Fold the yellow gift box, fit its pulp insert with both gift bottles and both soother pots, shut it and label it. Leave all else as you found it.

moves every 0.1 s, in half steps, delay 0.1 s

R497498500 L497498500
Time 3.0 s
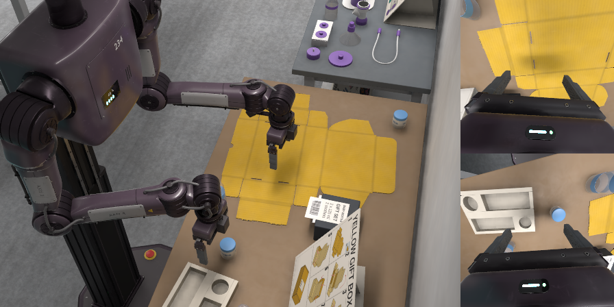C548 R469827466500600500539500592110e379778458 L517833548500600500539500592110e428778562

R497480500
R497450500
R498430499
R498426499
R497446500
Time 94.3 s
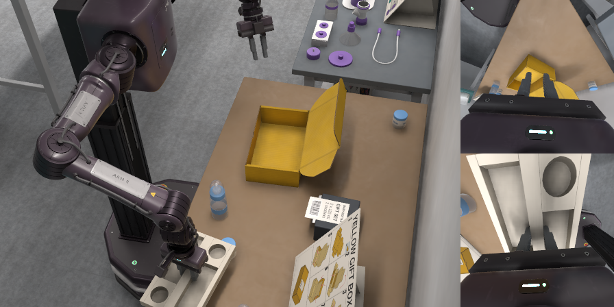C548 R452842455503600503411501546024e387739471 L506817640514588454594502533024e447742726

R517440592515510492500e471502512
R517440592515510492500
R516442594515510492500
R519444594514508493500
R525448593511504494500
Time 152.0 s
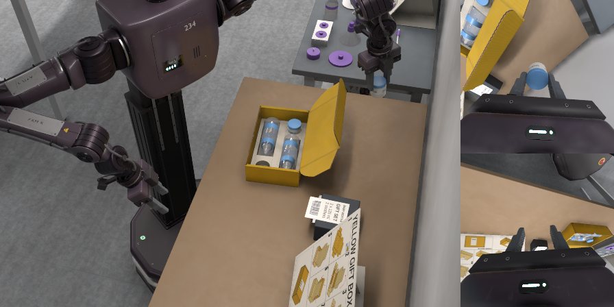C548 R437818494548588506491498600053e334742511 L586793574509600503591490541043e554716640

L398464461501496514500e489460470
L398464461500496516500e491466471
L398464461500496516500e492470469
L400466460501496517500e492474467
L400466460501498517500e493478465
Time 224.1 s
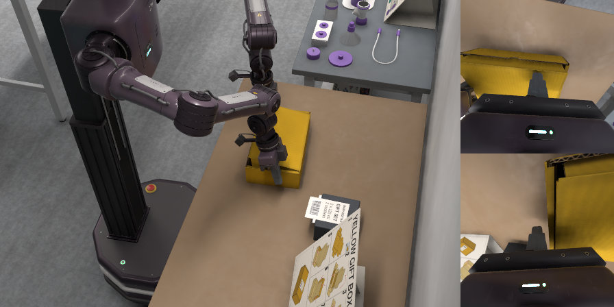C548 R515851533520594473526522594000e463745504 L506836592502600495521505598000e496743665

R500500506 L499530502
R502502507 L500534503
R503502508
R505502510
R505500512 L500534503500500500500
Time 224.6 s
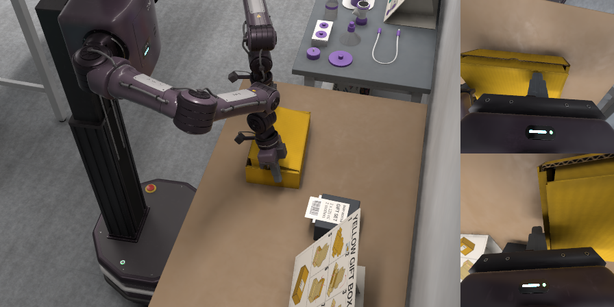C548 R515851536520594472526522594000e464746505 L506837592502600494521505598000e496744664

R505500515
R505500518
R504502514
hold
R503500508
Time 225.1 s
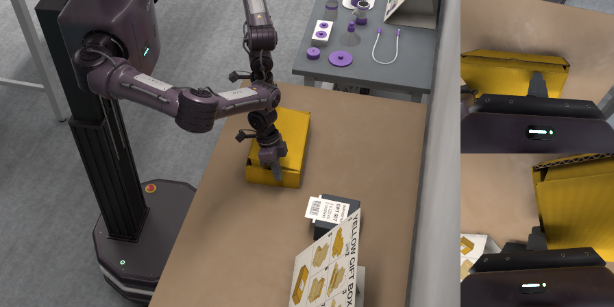C548 R515850537520594472526523594000e465746507 L506837592502600495522505598000e496744664

R503500503
R500500497
R499500492
R499502486 L500522503
R497502482 L500502503
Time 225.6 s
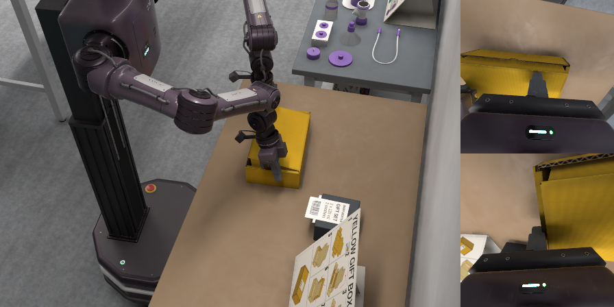C548 R515850536521594473526522594000e464746506 L506837592501600494521505598000e496744664

R497502482 L500494503
R497498492 L499494502
hold
hold
hold
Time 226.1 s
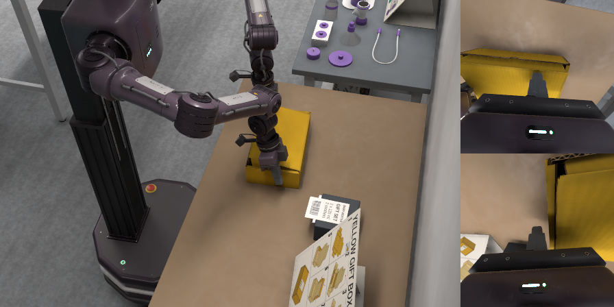C548 R515851533520594473526522594000e463746503 L506836592502600494521505598000e496743665

hold
hold
hold
L499510502
L496522502e501506493
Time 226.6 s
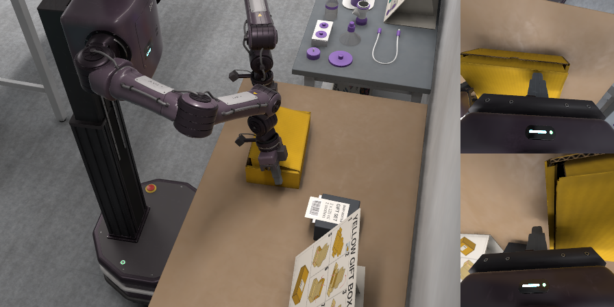C548 R515851533520594473526522594000e463746503 L506836592502600494521505598000e496743665

Re505496507 L497528503
L499538502
L499538502
hold
hold
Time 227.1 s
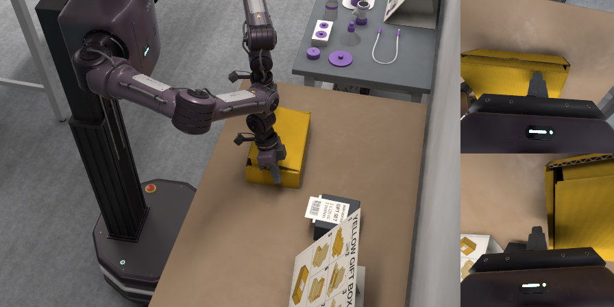C548 R515850534521594472526522594000e463745504 L506837592502600494522505598000e496743664

hold
hold
R492462501503500500500 L500504503
R479428506506498500500 L502476510501498496500
R452436522514496496500 L511470542502498483500
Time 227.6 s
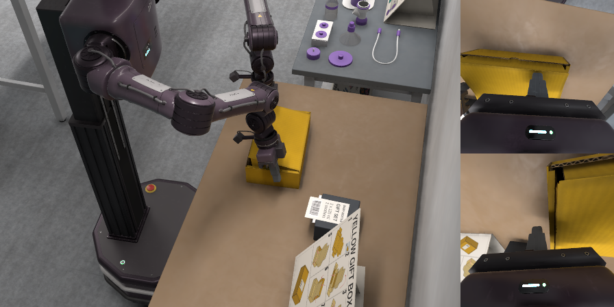C548 R514846534521594474526520594000e462744502 L506836592501600495521505598000e496743664

R422462541520494496500e460480449 L518476574504498471500e486478559
R422482549520494496500e469492462 L518494585504498469500e484484561
R442496545515496498500 L521508577504500471500
R471502527508498499500 L517526544505500483500
L508538509
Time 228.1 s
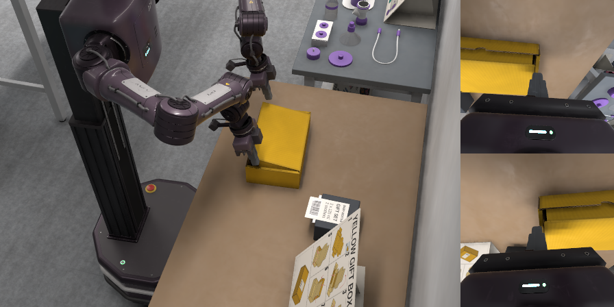C548 R498838544524596489522505597000e453739491 L512834610525597498520497598000e493739679

L501528496
hold
R494498500
hold
hold
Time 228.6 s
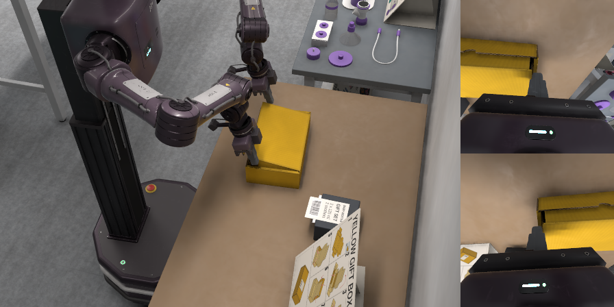C548 R498839544524596490522505597000e453739491 L512839610526597499520496598000e493742678

hold
R500502500
R499502502 L498500499
hold
hold
hold
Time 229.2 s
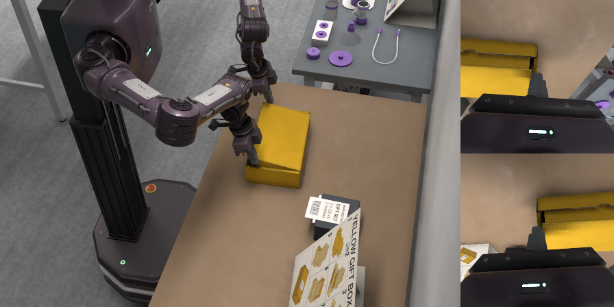C548 R498839544524596490522505597000e453739491 L513839610526597499520496598000e493742678

R500500506 L498498496
R501500511 L497500492
hold
R501498508 L497500495
R501494508 L497496495
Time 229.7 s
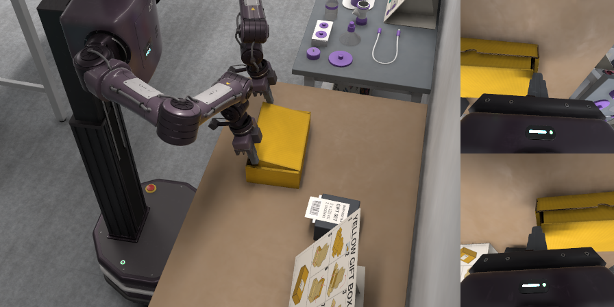C548 R498839545524596489522506597000e454739492 L512839610526597500520495598000e493742677

R502490507 L500490494
R503486505 L500488494
R500486506 L498488496
R499490502 L497490500
R497494495 L499494504
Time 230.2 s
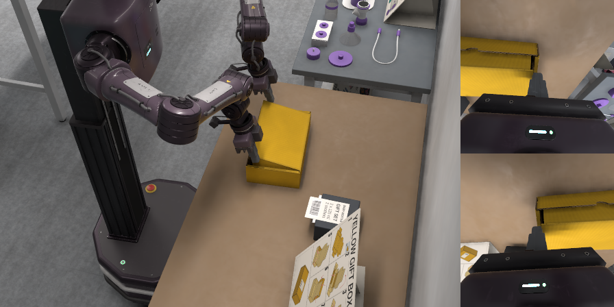C548 R499837545524596489522506597000e454739492 L513837610526597500520495598000e493741677

hold
L500498503
hold
hold
hold
hold
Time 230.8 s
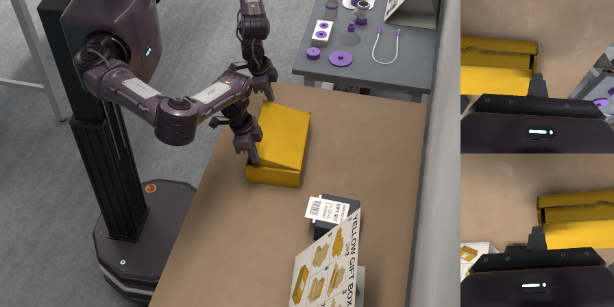C548 R499837544524596490522505597000e453738491 L513837610526597499520496598000e493741679

L496498502
R496498499
hold
R497498500
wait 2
R492502503504500498500 L490500502498500499500
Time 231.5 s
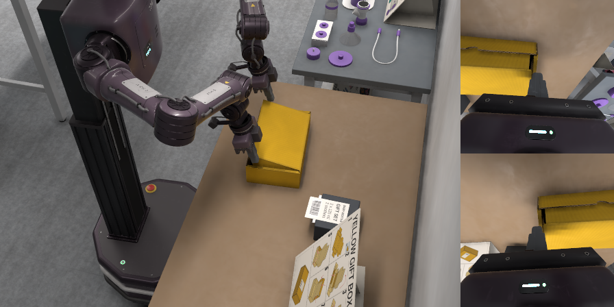C548 R498837544524596490522505597000e453738491 L513837610526597499520496598000e493741679

R488504505 L485504502496500499500
R491504511503498500500 L486502495
R500500516 L492500488
R502500510
R502494510 L499496489
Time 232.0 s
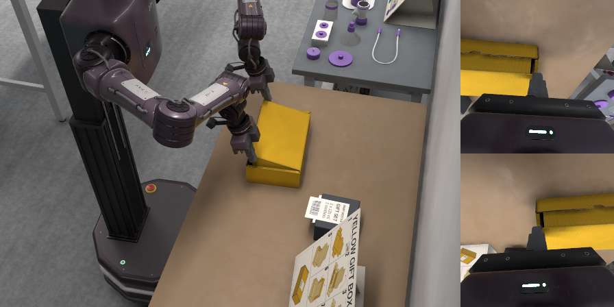C548 R497837545525597491521503598000e452739490 L511837610526596498520497598000e492742680

R512472508 L508474488e501482493
R522448506e500470503 L516448488
R527440505503500500500 L522438484
R530440505504500501500 L527442484497500503500
R537446503506498502500 L534446482495500506500
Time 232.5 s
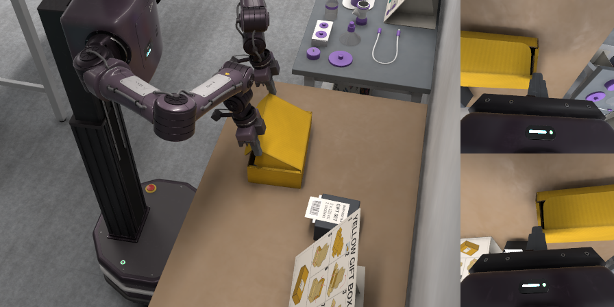C548 R502828544523597491522504597000e452734491 L515828609526597499520496598000e492736679

R544448501509498502500 L540450482495502506500
R550454501509498502500 L544456480495502506500
R552458501509498502500 L547460480493502508500
R554464499507498504500 L548464478492502506500
R557468499509498502500e517486523 L551470478493502505500e507476471
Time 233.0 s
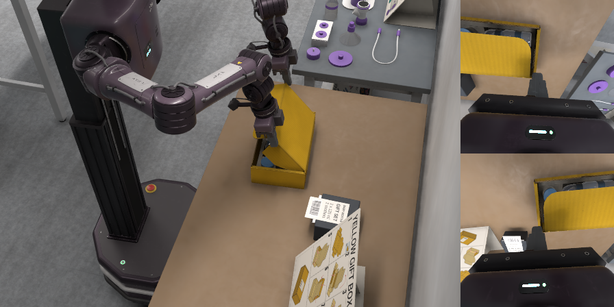C548 R514816542519598495521501598000e453730492 L528816607519598497520499598000e493732677

R559474499509498502500 L554474478495502506500e507470458
R561478497509498502500 L557478478495502506500e507480458
R561486497506498505500 L558486476495500506500e509492450
R561492497505500507500e538494554 L557492478496500507500e511502438
R561498500505500507500e538494563 L557498478498502509500
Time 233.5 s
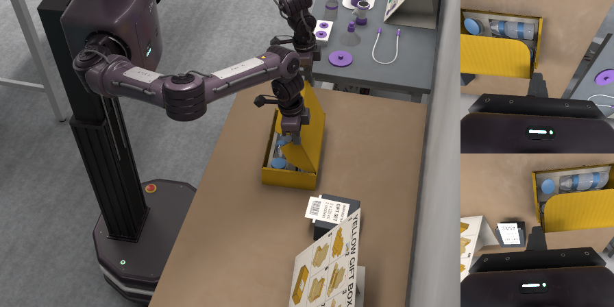C548 R530812538513599499521498598000e458727499 L544812603513599495520502598000e494726668

R562506499506498505500e542504571 L557504478498502509500
R561514497505498507500 L557514478499500507500
R555518498503500505500 L551518478499500507500
R534512503503500503500 L529512483
R508502509 L502502489
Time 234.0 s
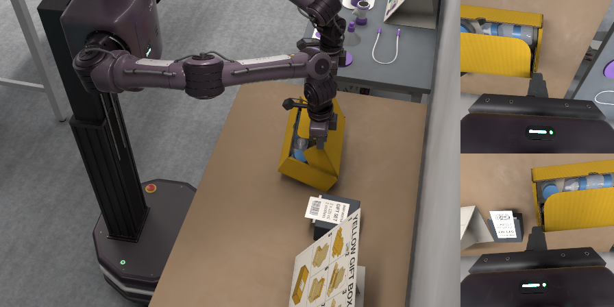C548 R546815535506600501521497598000e469729518 L560815600505600497520502598000e496730646

R477490514502498494500 L471490496495502496500
R454482519502498491500 L450482499495502493500
R448482521502500491500 L442482502495500493500
R448486521501500493500 L443486501495500493500
R450492520501500493500 L446492501495500493500
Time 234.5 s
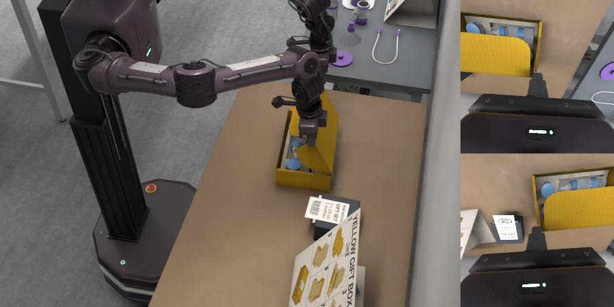C548 R537812537510599501521497598000e464727509 L551812602510599496521502598000e496728657

R452494519502500491500e475492462 L449494503494502495500
R466494505 L467494511
R482492487 L489494519497500500500
R488486465 L504486535e493486517
R489480455 L509480545e489470519
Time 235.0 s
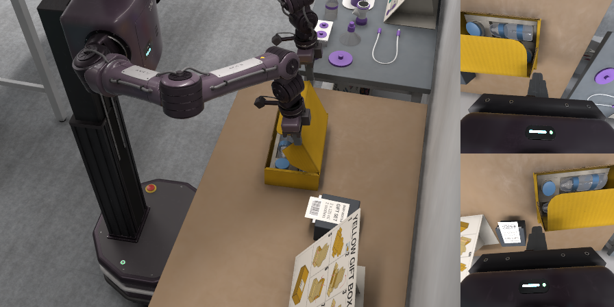C548 R529811536515599501520496598000e457725498 L544811606513599494521503598000e494728669

R492484469 L505484531e491478513
L498492511
hold
hold
hold
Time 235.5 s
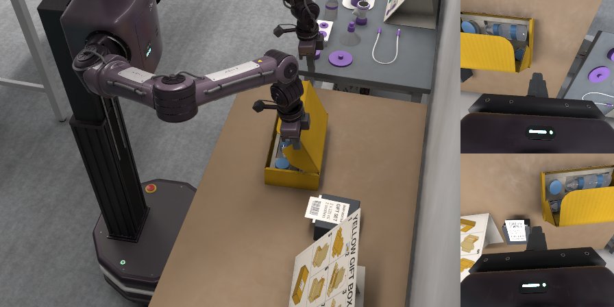C548 R528809531515599501521496598000e454724495 L545808611513599494521504598000e492723673

hold
R451508508497500495510 L461506508500500494510
R407518515492500491512 L426516518501500490509
R395530520492500488500e459510459 L411518520501498487500
R408542523492500488522 L415522518501498487511
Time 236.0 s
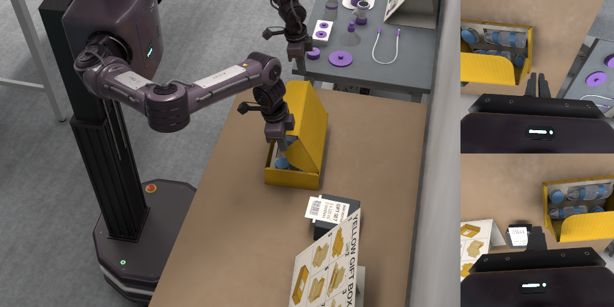C548 R516812533519598498520498598005e449725489 L535811613518598494521502598009e490724680

R438568528494500489500 L431542509502500489500e495514517
R470592535495500490510 L447562496502500491516e507518495
R492602536495500493500 L466574484501498493500
R499596534495502493500 L479580479501498493508
R497558521 L484582476501500493500
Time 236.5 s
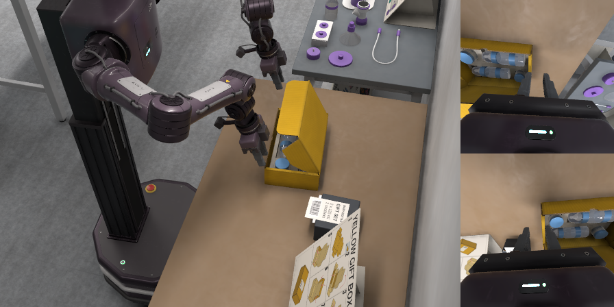C548 R504834541528596492521502598032e450734488 L520826613527596496520499598031e490729684

L486574477501500493500e520542459
L489542485e514522469
L494512495
hold
L499500502
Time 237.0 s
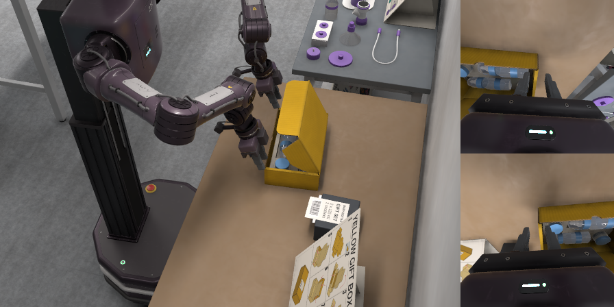C548 R504839543530595491521503598032e453738491 L518839608531595496519497598032e493737676

hold
hold
R520506496493500478500 L521504497498500477500e500524503
R543514493486502458500e502538501 L542512494496498456500e499554507
R553522491484504454500e498562499 L553518494497498452500e496568507
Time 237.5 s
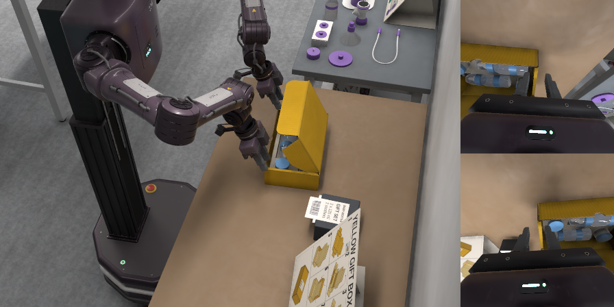C548 R507840542540591488522504598032e453739491 L522840608541591495519496598032e493739677

R556524488484504457500e494568500 L559522493497496455500e493566505
R552530487487504470500e499558507 L555530492501496466500e494562498
R546534487490506481500e504548514 L548534494503496479500e498548485
R546536490492506488500e508542521 L545534491503496484500e505528470
R543534490494504489500 L541534493503496487500e508518464
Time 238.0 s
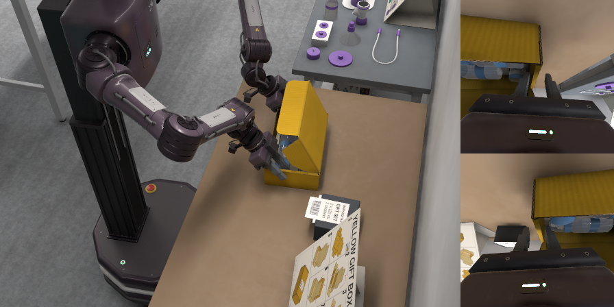C548 R522848539562574475528509596032e453754493 L537848606567574498513491599032e492755676

R523520489495502493500 L527520500
R503506487 L511506509500498497500
R495500488 L501498514
R493498486 L498498517
R495498482 L501498520
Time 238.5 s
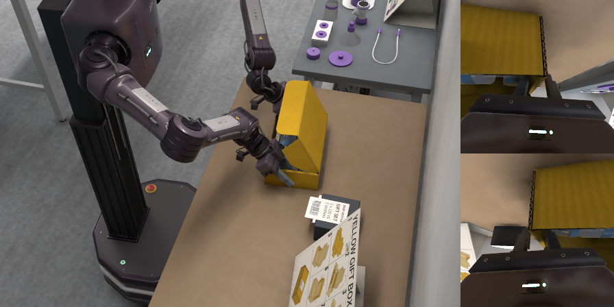C548 R527853537565572473529509595033e454757495 L541852606570571499511490599033e493757673

R494500476 L504498522
R497498476 L507498522
R497496476 L507496522
R497500476 L506500524504496498500
R496504478 L506504524
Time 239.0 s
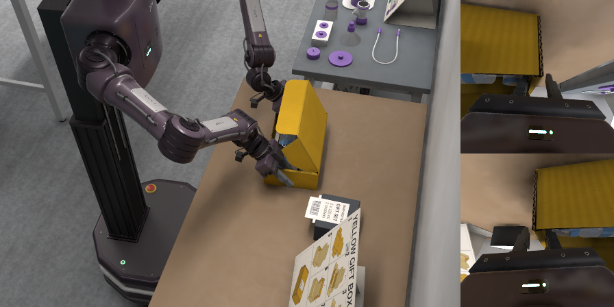C548 R526852536565572475528508596035e453756493 L541852606570572497513492599035e493756675

R496506478 L506506524
R497506479 L506506521
R499504483 L504504517
R499502489 L502502510
R500502494 L502502504
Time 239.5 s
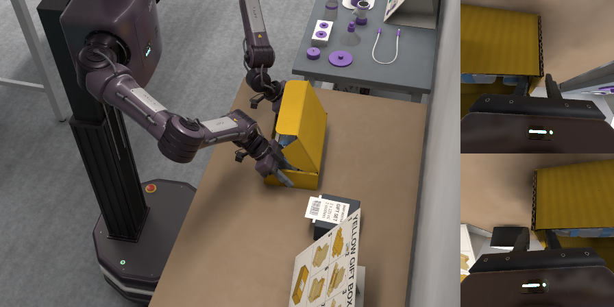C548 R526853537565572475528508596034e454756494 L541852606570571497513492599034e493756674

R501502498 L500502500
R502500501 L500500497
R500500503 L498500496e505502486
R500498506 L497498495
R496494507500500500500 L495494496500500500500
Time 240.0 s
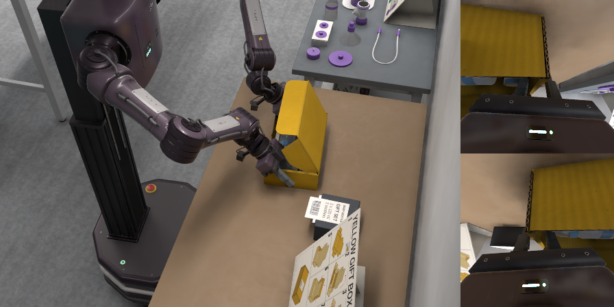C548 R527853537564571473529510595032e454758495 L541853606570571499511490599032e493757672

R485484508504496501500e498484493 L483482498497504503500
R470472511510492504500 L469470502493508508500
R451456513511494509500 L451456508494508513500
R439448515510494516500e475482470 L436450513498506520500e487480539
R439458515512496529500e488482484 L437458511502504531500e493482523
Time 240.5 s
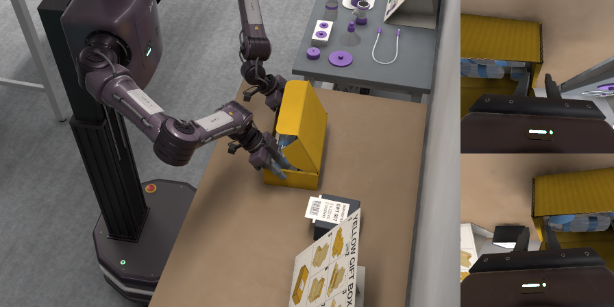C548 R519846540562576480525505597032e451755490 L533845606564576493517495598032e492754678

R444472515513498540500 L444472509504502541500e500482506
R453482512511498545500 L451482508506500545500
R460484510510498543500 L459484507507500543500
R473490506508500528500 L472490505505500528500
hold
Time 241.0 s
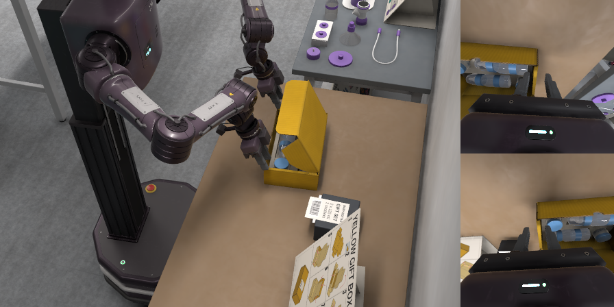C548 R506839543532594491521502598032e450750488 L520839609533594496520497598032e491749681

hold
hold
hold
hold
R499498502 L500500500
R499498502
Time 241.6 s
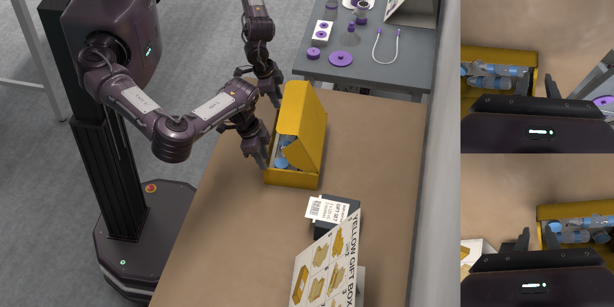C548 R506839544530595492521502598032e450750488 L519839609532595496520497598032e491749681

hold
hold
R485460484504472501505 L507494517498532506515
R470422468511444502510 L515490534494564510529
R461406463516436503500 L517488539491574511500e462482571
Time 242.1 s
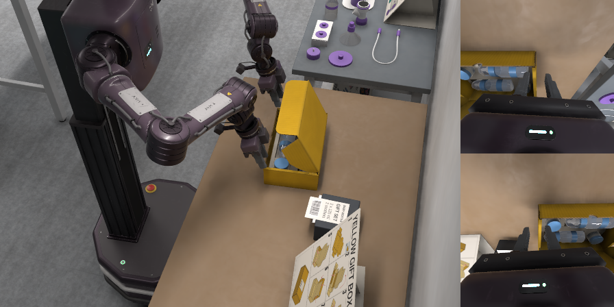C548 R504833541530595498507500600032e447748485 L521839611527596490536499593032e490748684

R464408466516434503510 L516490533492576509540e473482546
R490416478519430506500 L524496521493576505500e487488521
R521428492525426511500 L529502507493576502538e504492495
R553444512531428514500 L533506492493576499500
R574460528532432515504e600462556 L534508479492574493516
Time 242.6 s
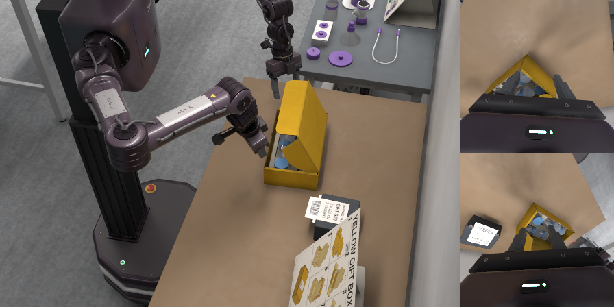C548 R502811535514593533445480581046e428739474 L527837616507595471588508546078e484744695

R573470532529440515500e616442580 L530510475492566491500
R564470530525450511500e613436604 L527508476494558492500
R554474529523454510500e611450629 L520508477494550492503
R553480536522460508500e606472652 L512516474494540492500
R557486544519464506500e592498665 L508528475497530495500
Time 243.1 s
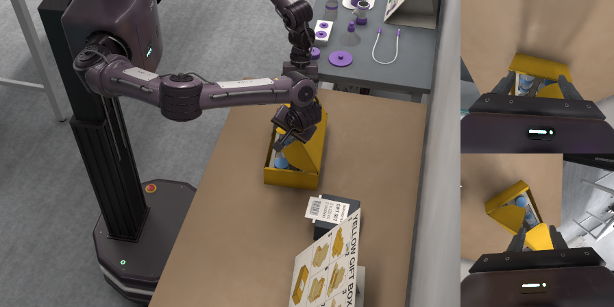C548 R521804543479581554418455536050e456726497 L536841609494593464600502491090e490744685

R548492563513472503503e563518635 L505526483498518496500
R530506587506486502500 L501518496498508499500
R515522598 L497510503
R512530598 L498508506
R511532581 L498508506
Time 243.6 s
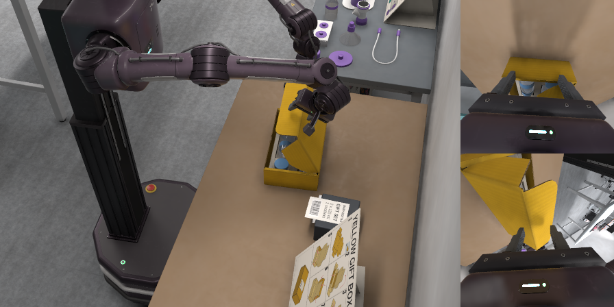C548 R532806564467576556415450518053e471729527 L537846607492592463598500478090e493746678

R508534558 L498508506
R504526532
R499512510
hold
hold
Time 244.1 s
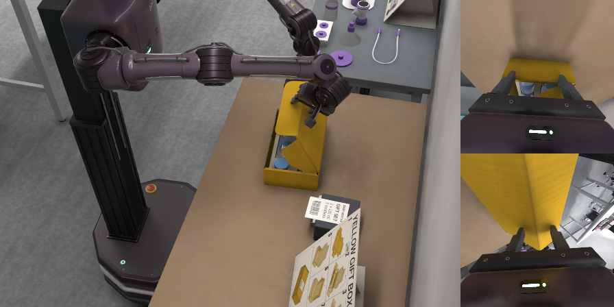C548 R534812576467576556415450518053e474737537 L537846607492592462598500478089e493746679

hold
R496500499
R494500498
R493500496
hold
hold
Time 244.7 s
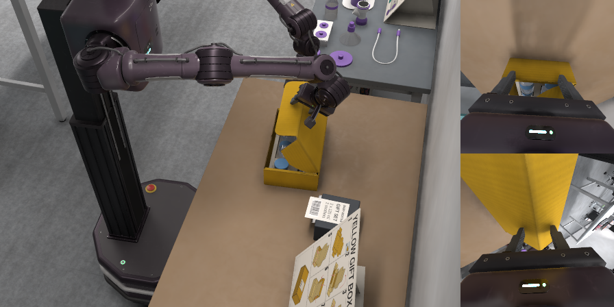C548 R534812575468576556415450519053e474737536 L537846607492592462598500478089e493746679

hold
R482512500491496489500 L496506505
R468522504480494477500
R462524504477492472500 L496508505
R462528504476492473500 L496508505
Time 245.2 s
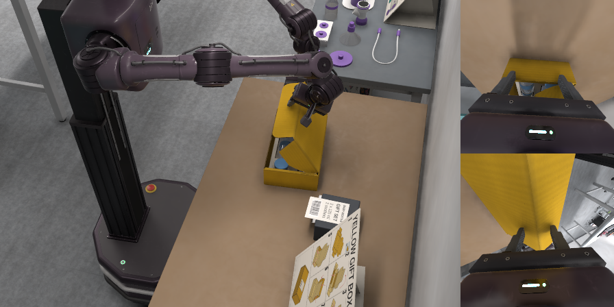C548 R532814576474582550411459520054e472733530 L537846607492592462598500478090e492746679

R465532504473494471497
R466534505472496468508
R472534505478498467500
R475538505483498464500
R476540503488498463500
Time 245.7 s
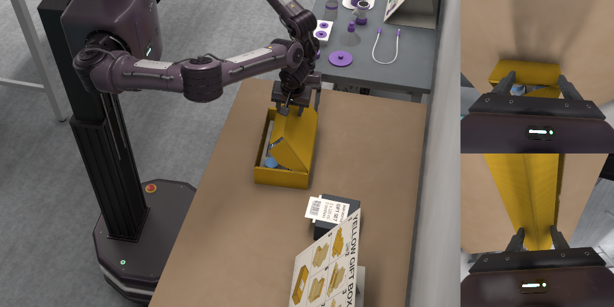C548 R525820577500596528402494521052e467729514 L537848608492593463598500479090e493747678

R482534500492500461500e488508474
R489526498493500459500e490502481
R489522501492500458500
R490522502492500458500
R492520501492500458500
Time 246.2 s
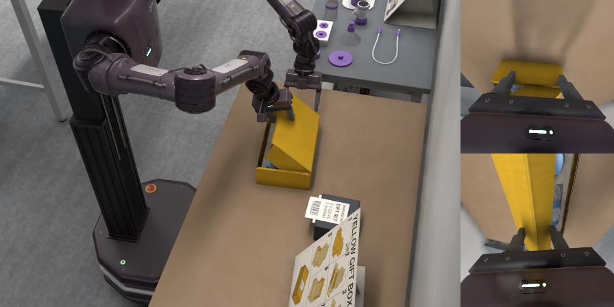C548 R521828578536591518407533519052e464730507 L537848608492593463598501479090e493747678

R494520500492500458500
R496522499492500458500
R494524500492500458500e513526519
R493524499493500462500e519520527
R489522501496500480500e508522515
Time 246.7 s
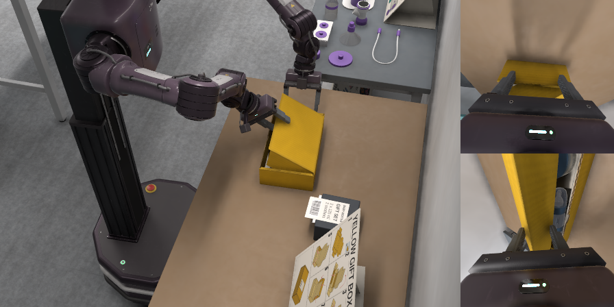C548 R519834578569572511428567515052e465736508 L537848608492593463598500479090e493747678

R489520501500500500500e497526495
R489512501506500524500e487526470
R489500501510500543500e481510470
R487494499511500552500
R486492501511500555500
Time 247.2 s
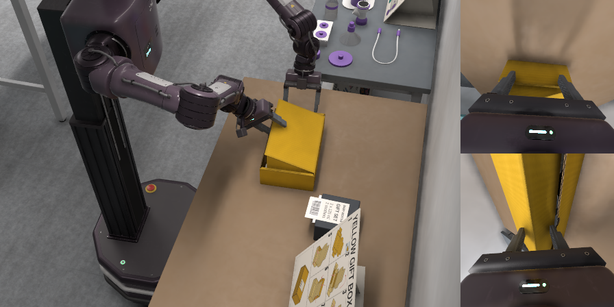C548 R517838579563577513422561516052e464742505 L537848608492593463598500479090e493747678

R482490503511500555500
R478488504511500552500
R470490503511500552500
R466490505510500549500e511496521
R478494504508500531500
